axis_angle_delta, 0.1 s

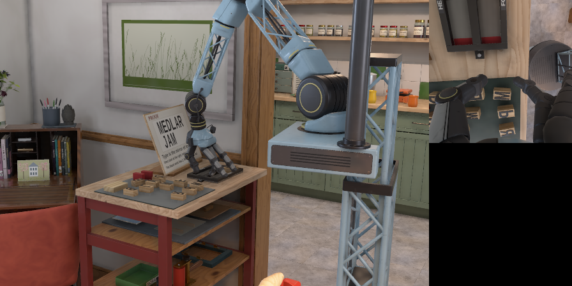R 560 -228 68, -6 -17 -98, -96 27 1, 54, tips 0 -40 175, 30 124 157, 0 37 178, -30 124 157. Base. Camera -229 1670 616, 36 -91 -21, -93 -37 1

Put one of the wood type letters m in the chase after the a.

position: 0.6 4.9 -0.3; rotation: 0.95 -0.26 -0.16 8.9; gripper: 5.4; thumb: 0.0 0.0 0.0; index: 0.0 0.0 0.1; middle: 0.0 0.0 0.0; ring: 0.0 0.0 0.0
base: 0.0 0.0 0.0
